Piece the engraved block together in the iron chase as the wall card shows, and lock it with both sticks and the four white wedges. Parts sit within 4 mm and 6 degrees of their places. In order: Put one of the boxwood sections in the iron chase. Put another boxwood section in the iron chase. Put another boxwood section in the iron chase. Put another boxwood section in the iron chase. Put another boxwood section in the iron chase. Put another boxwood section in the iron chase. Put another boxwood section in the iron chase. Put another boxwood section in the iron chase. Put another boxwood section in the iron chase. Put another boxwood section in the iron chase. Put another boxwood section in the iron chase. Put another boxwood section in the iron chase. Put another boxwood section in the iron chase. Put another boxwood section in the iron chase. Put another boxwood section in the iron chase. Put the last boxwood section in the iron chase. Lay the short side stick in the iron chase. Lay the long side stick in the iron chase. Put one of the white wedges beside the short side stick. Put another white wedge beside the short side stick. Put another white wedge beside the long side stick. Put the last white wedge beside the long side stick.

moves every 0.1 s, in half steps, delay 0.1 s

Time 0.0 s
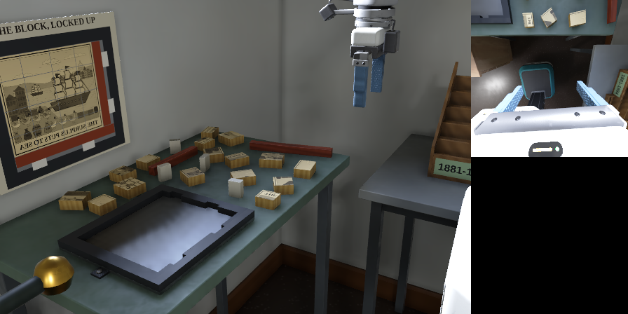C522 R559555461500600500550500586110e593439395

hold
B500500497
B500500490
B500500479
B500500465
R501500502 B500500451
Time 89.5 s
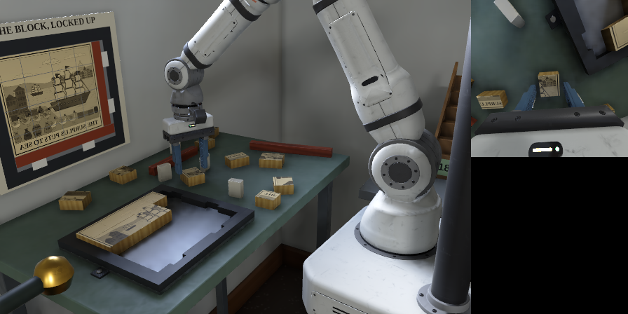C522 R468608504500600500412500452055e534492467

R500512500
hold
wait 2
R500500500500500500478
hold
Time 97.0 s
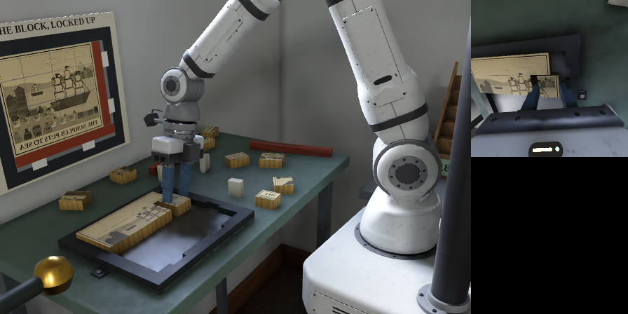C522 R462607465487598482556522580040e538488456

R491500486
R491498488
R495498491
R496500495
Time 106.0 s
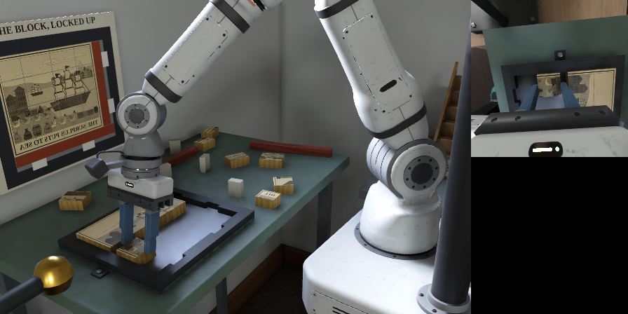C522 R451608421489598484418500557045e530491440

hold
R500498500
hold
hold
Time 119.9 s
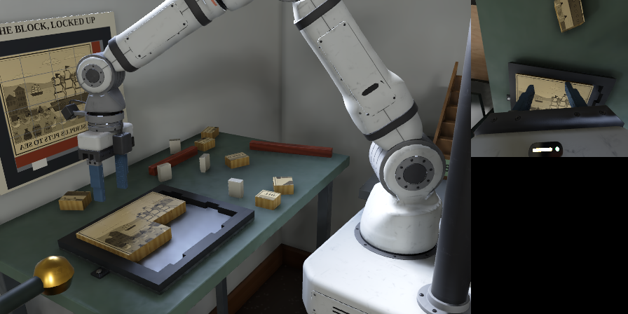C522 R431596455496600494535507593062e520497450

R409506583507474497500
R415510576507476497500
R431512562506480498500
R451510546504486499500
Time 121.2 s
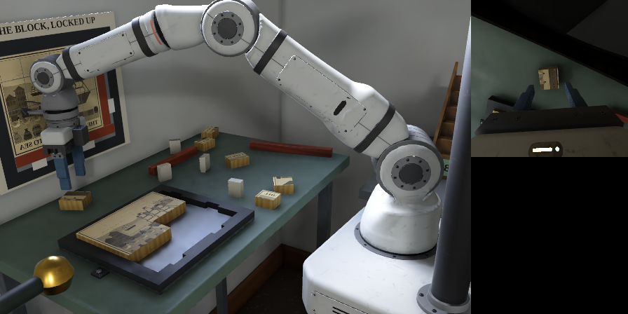C522 R407600477500600500512500599062e496519460

R501526497
R501536497
R501536497
R502530499
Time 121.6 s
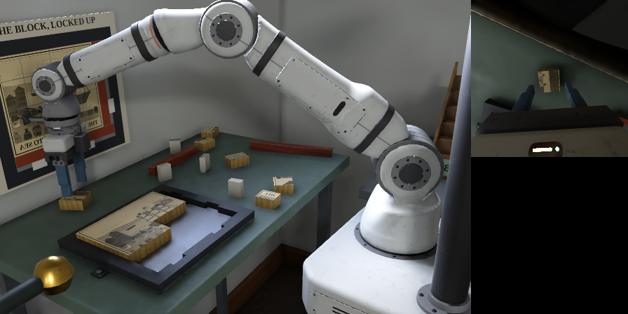C522 R407605477500600500512500599062e495520460

R502522499
R500512500
hold
hold
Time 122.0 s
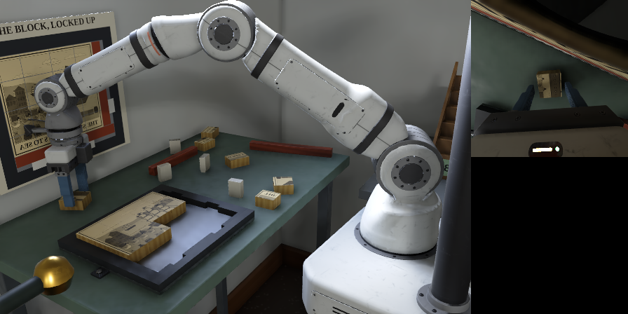C522 R407610477500600500512500599062e494522460

hold
hold
R500500500500500500474
hold
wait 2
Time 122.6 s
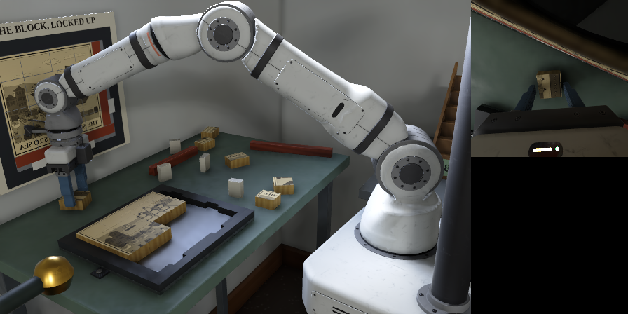C522 R407610477500600500512500599052e494522460

hold
hold
R500496500
R500482500
R502462499
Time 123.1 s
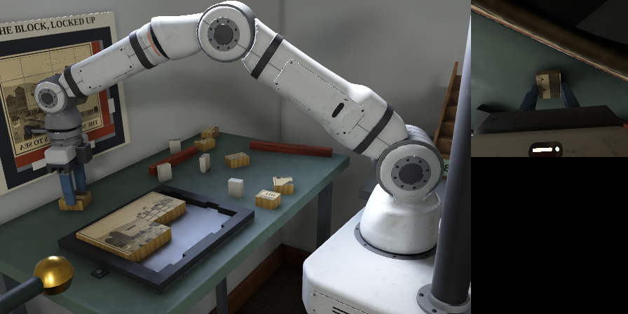C522 R407610477500600500512500599045e494522460

R507442497500498500500
R516432492500494500500
R535436480500482500500
R560452467500468500500
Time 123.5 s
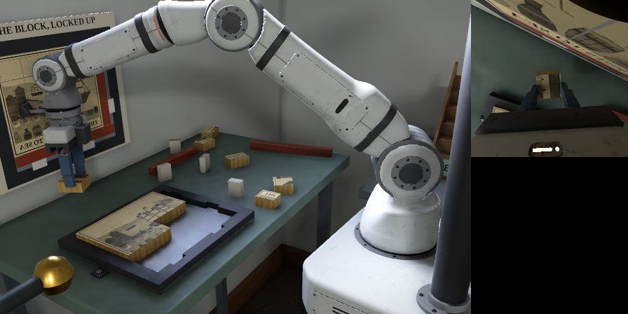C522 R409597475500600500508500600045e498517459

R584474456500458500500
R598490448500450500500
R605498444499444498500
R609500442499444498500
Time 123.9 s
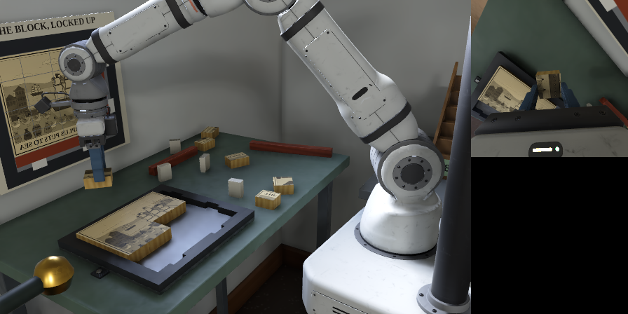C522 R428593466499600500475500597045e512502454

R608502441499444498500
R609504442499444498500
R605512444499446498500
R598522448500450500500
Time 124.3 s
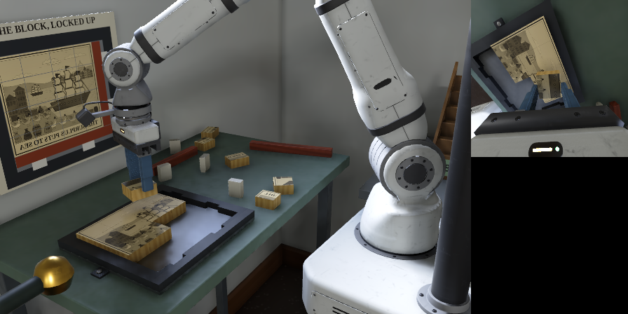C522 R451593453500600500438500578045e531491448

R578526458500460500500
R555526471499470498500
R530522484499484498500
R512516493500494500500
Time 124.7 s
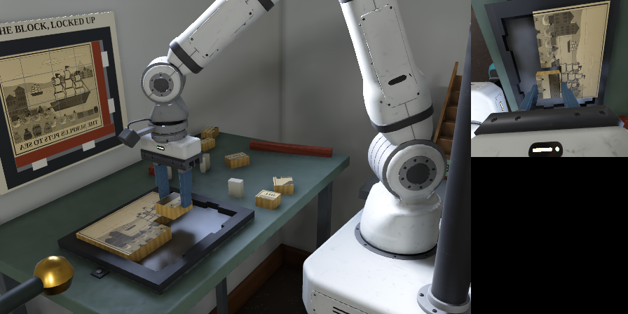C522 R466599445500600500419500558045e542486445

R503508497
R500504500
hold
R500500500
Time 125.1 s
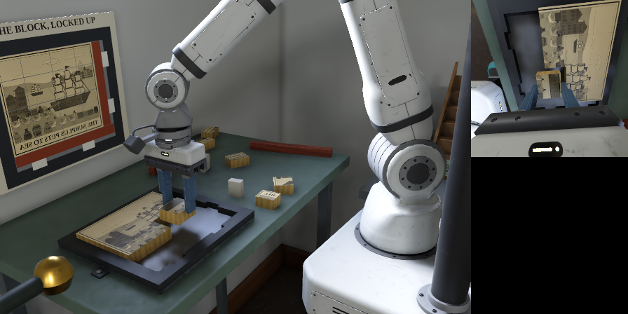C522 R467601444500600500418500557045e542486445

hold
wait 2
R500510500
R500520500
R500528500
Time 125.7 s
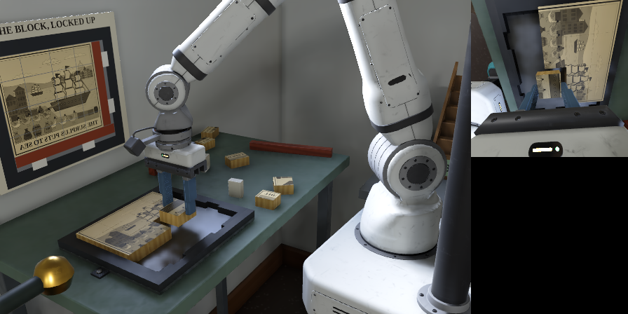C522 R467602444500600500418500557045e541486445

R499528498
R499520496
R499514496
R499508496
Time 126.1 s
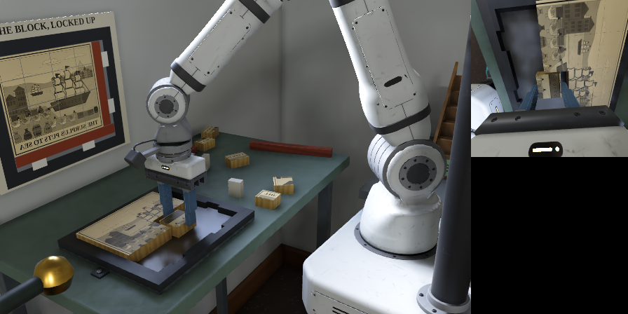C522 R466607444500600500418500557045e538488445

R499504498
R499500498
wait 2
R500502500500500500510
R500502500500500500505
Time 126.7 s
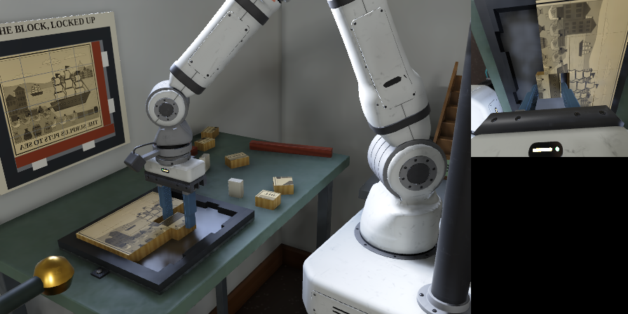C522 R466608443500600500418500557045e537488445

hold
hold
R499496498504500505500
R497494499509500512500
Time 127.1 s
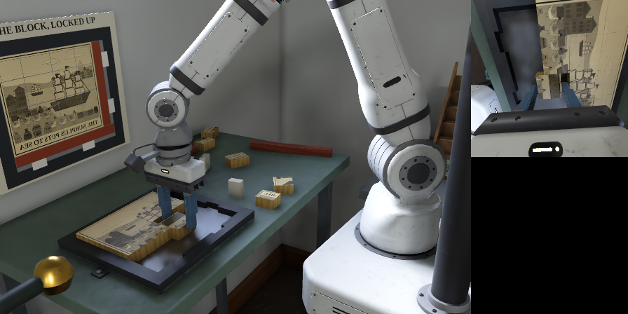C522 R466609443500600500418500557050e537488445

R498492501513500517500
R496492501513500519500
R493494503510498515500
R488498509
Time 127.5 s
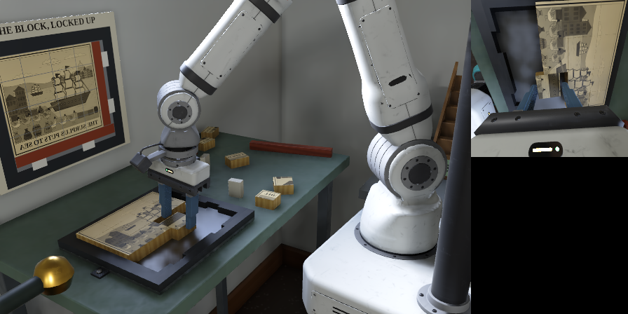C522 R466607443489599508419486557050e541486443

R485500512
R485500510
R491500505
R495500504
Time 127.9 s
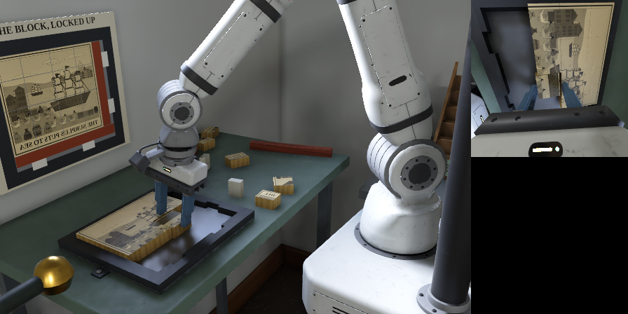C522 R463607445486598510419483556050e541487443

hold
hold
hold
R502496499500500500510
R504494499
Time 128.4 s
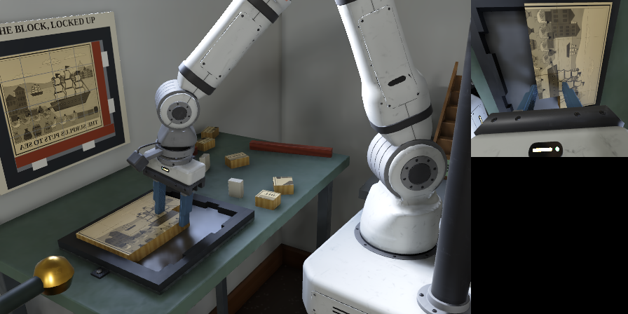C522 R462607446486598510419483556050e540487443

R506486498500502500500
R507478502500504500500
R520468514497510499500
R539460530496520500500
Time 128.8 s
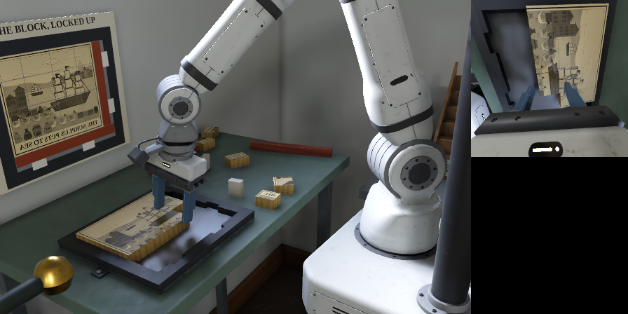C522 R463604446486598510420483557060e543486444

R566464550493532498500
R588472565490544497500
R601486576490552495500
R607496580490554495500
